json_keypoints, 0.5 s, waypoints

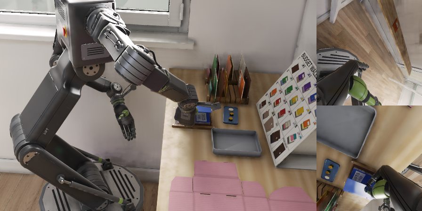R 335 -334 843, 60 76 -25, -22 -14 -96, 0, tips 15 41 124, 16 52 126, 6 45 63, -11 43 56, -22 42 51. L 175 -23 607, -40 -91 -8, -52 16 84, 96, tips 15 12 123, 21 -106 124, 4 -106 125, -13 -107 122, -28 -104 102. Base. Camera -338 -1427 1616, 37 78 -51, 91 -41 3
{"right": {"points": [262.6, -424.8, 873.6, 336.9, -332.3, 853.1, 332.4, -335.2, 833.8], "thumb": [15.3, 41.3, 124.5], "index": [16.4, 52.5, 125.7], "middle": [6.1, 44.6, 63.4], "ring": [-10.5, 43.0, 55.6], "little": [-22.2, 42.0, 51.0]}, "left": {"points": [222.4, 86.3, 616.8, 144.4, -14.4, 656.0, 205.0, -32.4, 558.7], "thumb": [15.0, 12.0, 123.1], "index": [21.1, -105.7, 124.2], "middle": [4.0, -106.2, 125.3], "ring": [-12.6, -106.9, 121.5], "little": [-28.2, -104.4, 102.2]}, "base": [0.0, 0.0, 0.000]}

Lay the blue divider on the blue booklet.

{"right": {"points": [262.0, -425.9, 870.9, 336.4, -333.5, 850.3, 331.9, -336.3, 831.0], "thumb": [17.3, 53.4, 120.3], "index": [18.3, 40.4, 121.1], "middle": [6.1, 44.6, 63.3], "ring": [-10.3, 42.8, 55.6], "little": [-21.8, 42.0, 51.1]}, "left": {"points": [222.4, 86.3, 616.7, 144.5, -14.4, 656.0, 205.0, -32.5, 558.7]}, "base": [0.1, 0.1, 0.000]}
